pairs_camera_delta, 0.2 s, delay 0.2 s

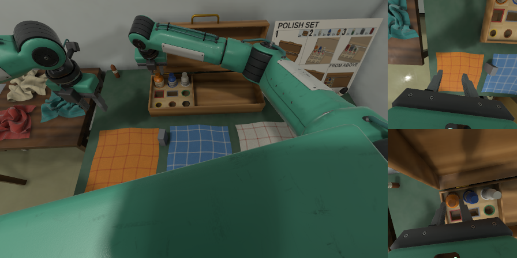R -158 -247 708, -2 21 98, 100 -4 3, 33. L -310 -71 520, -1 47 88, 100 8 -3, 48. Base. Head -15 62. Camera 1408, 0 -47 -89

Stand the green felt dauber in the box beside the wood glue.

R: position x=+28 y=-23 z=-55 rotation rx=-0.1 ry=+0.1 rz=+0.0 | L: position x=+0 y=+0 z=+0 rotation rx=+0.0 ry=-0.1 rz=+0.0
